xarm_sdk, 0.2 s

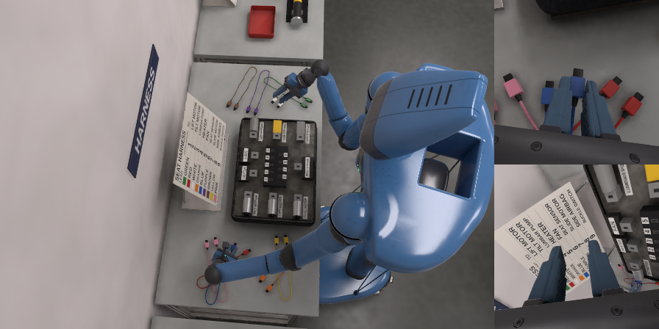R 482 -331 351, 63 38 -68, -76 8 -65, 28. L 475 289 66, -3 -66 -75, -99 12 -7, 17. Base. Camera 182 654 1986, 18 -36 -91, -94 -35 -4
right.set_servo_cartesian([481.6, -330.8, 350.6, -136.5, 19.5, -78.4])
right.set_gripper_position(256)
left.set_servo_cartesian([475.4, 289.1, 66.1, -174.7, -41.3, -100.3])
left.set_gripper_position(150)
base.move(0.0, 0.0, 0.0)

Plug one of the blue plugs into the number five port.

right.set_servo_cartesian([480.8, -331.3, 350.9, -136.5, 19.5, -78.4])
left.set_servo_cartesian([472.4, 290.1, 106.8, -162.9, -38.2, -109.3])
left.set_gripper_position(0)
base.move(-0.1, 0.1, 0.0)
